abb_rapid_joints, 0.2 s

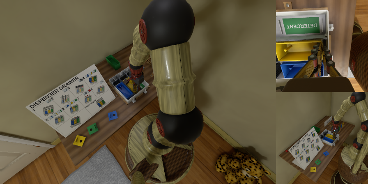R joints 24 -3 38 117 -1 29 67, 374 -154 74, -2 0 -100, -100 -1 2, 2. Torso joints 203. Base. Camera 24 146 857, 37 -32 -87, -66 -75 0
MoveAbsJ [23.9,-3.4,38.2,116.9,-0.8,29.4,66.5], vmax, fine, tool0;
g_MoveTo 2.0;
Set_torso [203.2];
Set_base [0.0,0.0,0.0];

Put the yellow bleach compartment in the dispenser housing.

MoveAbsJ [24.0,-3.6,38.4,117.2,-0.5,28.8,66.2], vmax, fine, tool0;
g_MoveTo 0.0;
Set_base [0.1,0.1,0.0];
